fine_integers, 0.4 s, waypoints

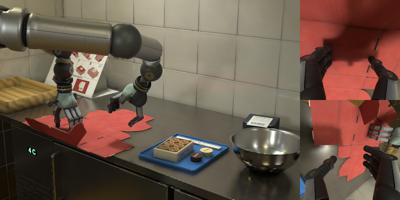R 594 -204 109, -1 58 -81, -20 80 57, 68, tips 0 -44 145, 23 42 146, 0 42 146, -23 42 147. L 532 54 20, -1 -1 -100, 2 100 -1, 95, tips 0 58 145, 23 -55 147, 0 -55 147, -23 -57 147. Base. Camera -558 -1325 632, 73 63 -28, 65 -76 0
59416,-20360,10856,-2943,29301,9428,6845,0,-4387,14465,2303,4220,14636,0,4228,14649,-2303,4219,14662,53215,5418,1963,-303,-31363,146,9499,0,5786,14489,2303,-5474,14687,0,-5484,14673,-2303,-5673,14667,0,0,0

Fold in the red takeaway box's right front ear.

61901,-20790,9110,49,29577,10730,7242,0,-4556,14465,2303,4460,14636,0,4466,14648,-2303,4455,14662,53214,5519,948,-240,-31392,-166,9387,0,5606,14552,2303,-5856,14715,0,-5586,14752,-2303,-5266,14671,-3,0,0
